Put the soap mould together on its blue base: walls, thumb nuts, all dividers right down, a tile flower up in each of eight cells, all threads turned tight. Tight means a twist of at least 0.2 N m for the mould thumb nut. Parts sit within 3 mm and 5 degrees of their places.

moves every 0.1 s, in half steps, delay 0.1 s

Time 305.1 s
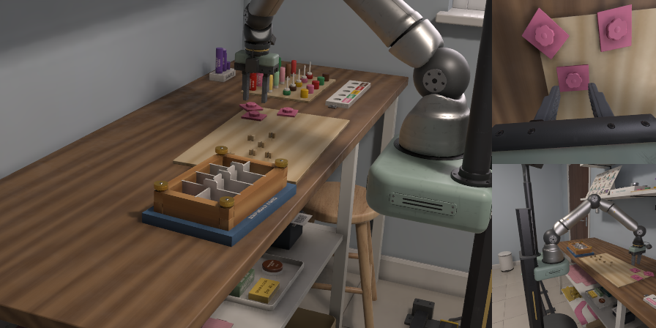C521 R512651754500600500594500466042e542543686

R501532501
R500520500
R500508500
hold
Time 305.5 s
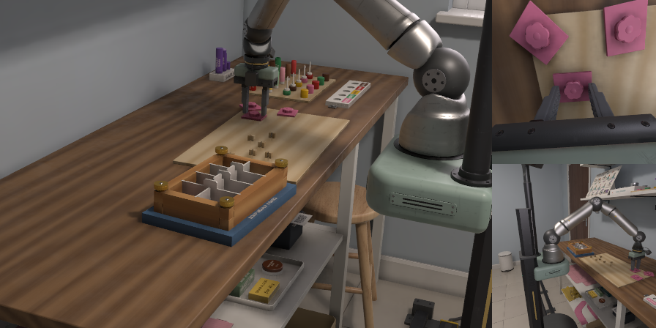C521 R512657754500600500594500467042e541545687

R500500500
R500500500500500500460
R500500500500500500460
R500500500500500500464
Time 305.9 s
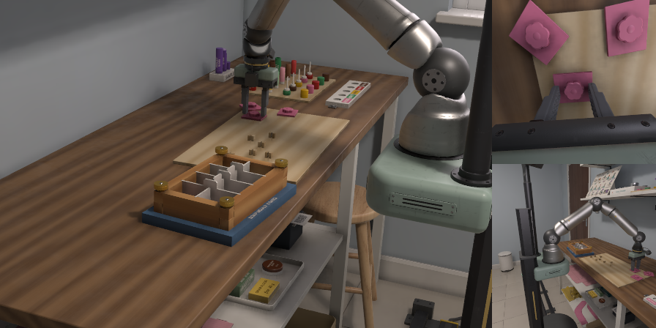C521 R512657754500600500594500467028e541545687

hold
hold
hold
R500472500
R500442500
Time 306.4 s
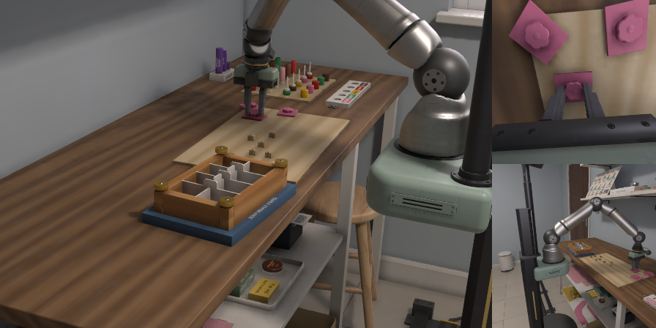C521 R512655754500600500594500467027e542544686

R500410497e515460469
R497396489e519452459
R493404455e526444446
R488426420500502500500e527442430
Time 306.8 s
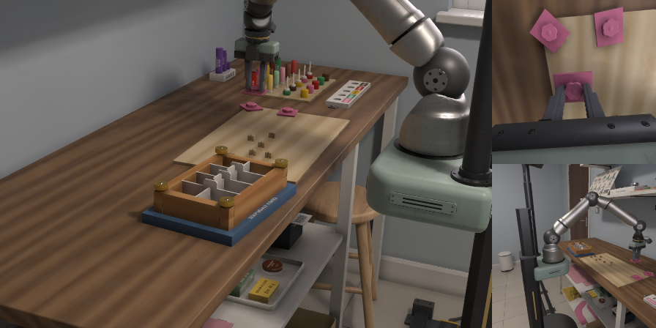C521 R511634749500600500594500467027e546533677

R484454396501504499500
R483478384
R483492381499502499500
R483498381499504499500
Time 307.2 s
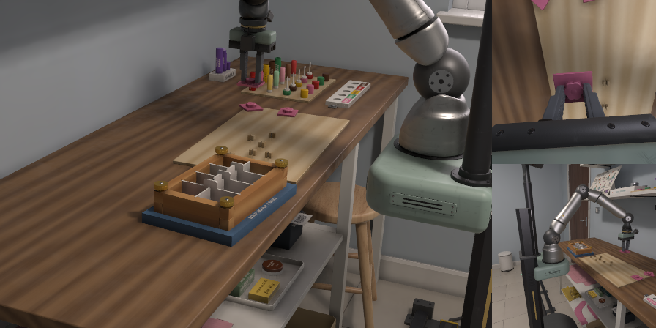C521 R507628724500600501593500464027e552522660

R483500381
R482500379500504500500
R483500378
R483500378499502501500
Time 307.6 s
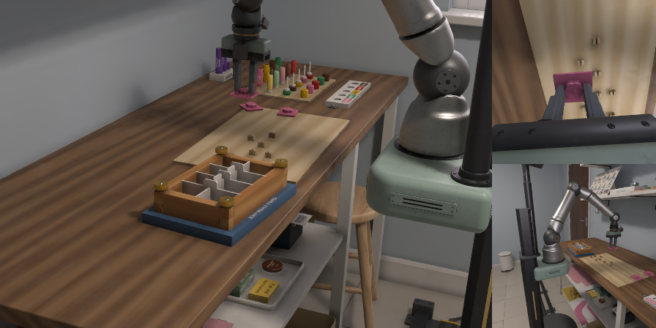C521 R504628697500600501592500462027e558517646

R483500381499504501500
R483502381
R482502379499502499500
R482500379499504499500
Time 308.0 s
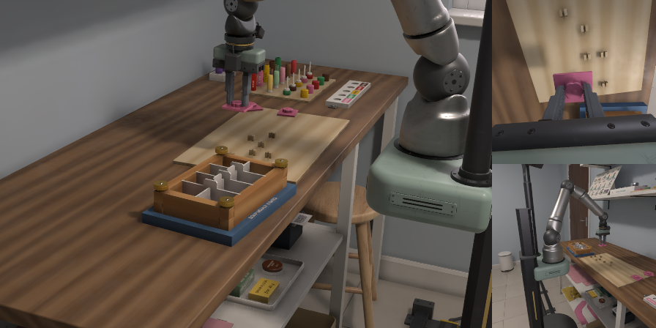C521 R500628670500600500592500460027e563514636

R483500381
R483500381500502500500
R482500379500502500500
R483500381500504500500e507508449
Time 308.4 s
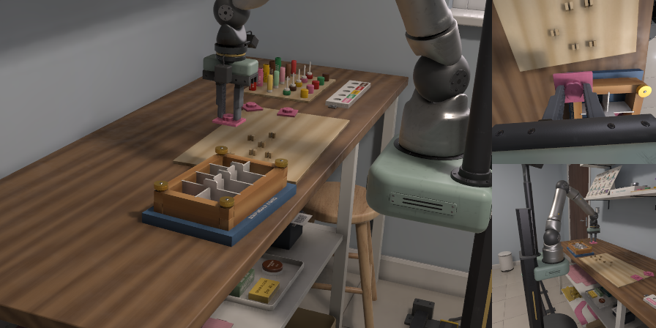C521 R496628643501600501591500458027e566515626

R483502384e503512448
R485508388499502501500
R487522411499502501500
R490536437
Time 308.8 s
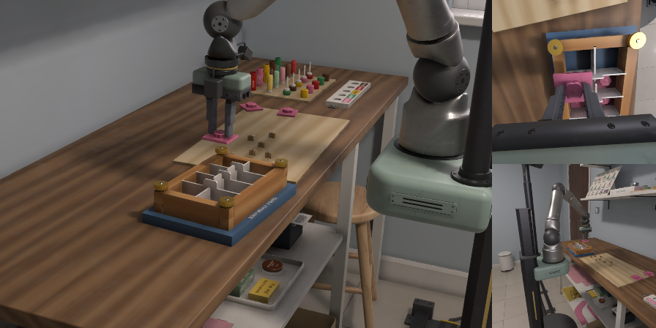C521 R493630620500600501590500456027e565518615

R497538467
R499532490
R500518500
hold
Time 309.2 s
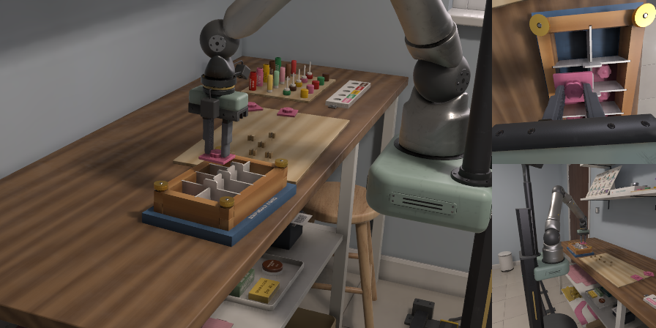C521 R492637615500600500590500456027e562521612

hold
hold
R500506503
R501510501
R500514500
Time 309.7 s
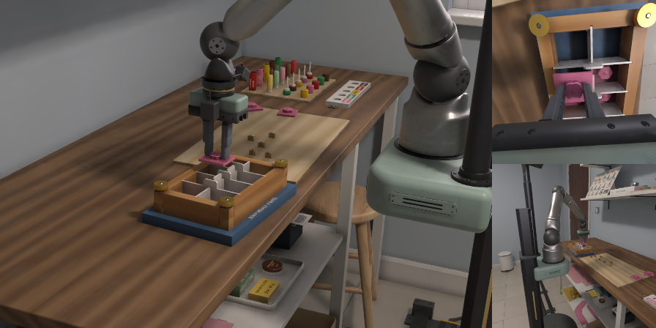C521 R492638615500600500590500456027e562521612

R500514500
R500514500
R500516500
R500516500
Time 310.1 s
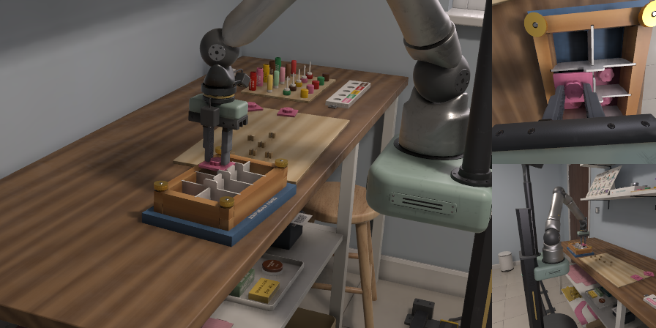C521 R492642615500600500590500456027e560523611

R500516500
R500522500
R500528500
R500530500
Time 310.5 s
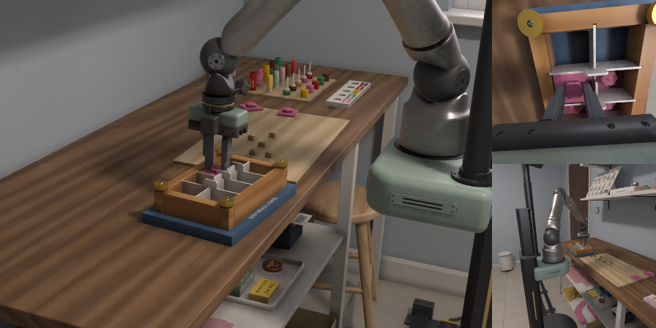C521 R492647615500600500590500456027e557525610

R500530500
R500528500
R501526501
R500520500
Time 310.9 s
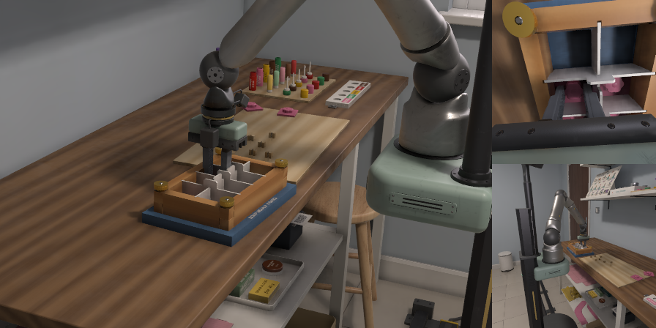C521 R492653616500600500590500456027e554528610

R500512500
R500506500
R500506500
hold
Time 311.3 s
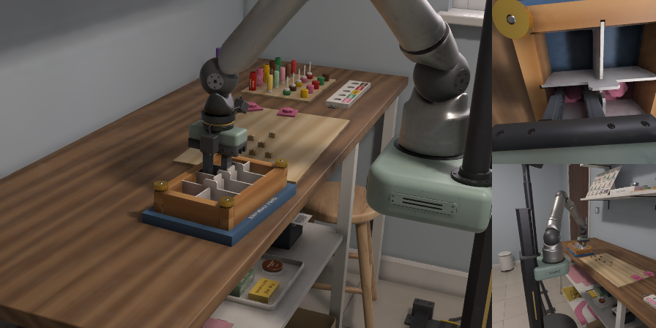C521 R492655616500600500590500456027e552529609

hold
R500504500500500500510
R500504500500500500503
hold
hold
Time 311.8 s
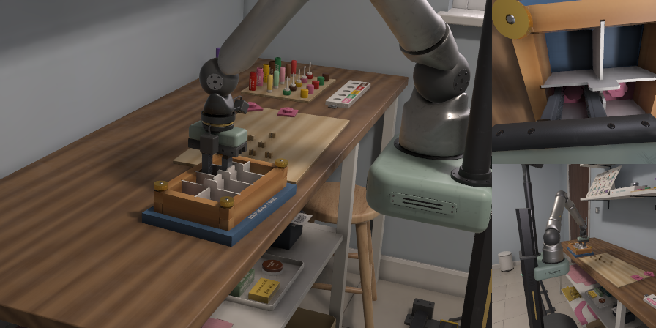C521 R492655615500600500590500456030e552529609

hold
hold
hold
R500472500
R500442500
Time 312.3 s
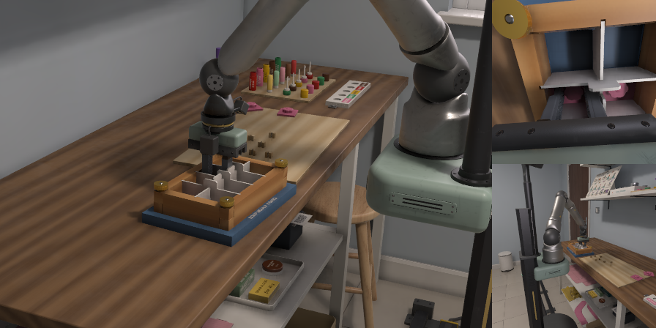C521 R492653616500600500590500456030e554528610

R501412499
R501398507500498500500
R510410540500488500500
R521434577501474499500
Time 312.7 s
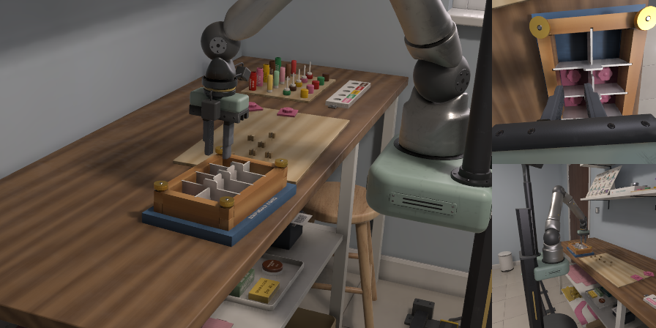C521 R493633619500600500591500459030e564518616

R527464601500466497500
R532488610499462499512
R532500615500460500500
R534500617500460500500
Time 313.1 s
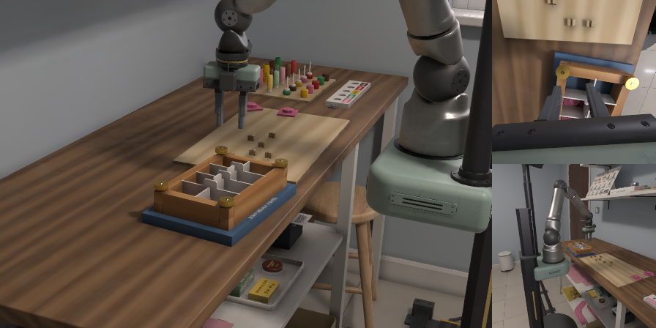C521 R500628643500600500599500487042e569512629

R534500614500460500500
R534500614501460499500
R532500615501460499500
R532502615500460500500
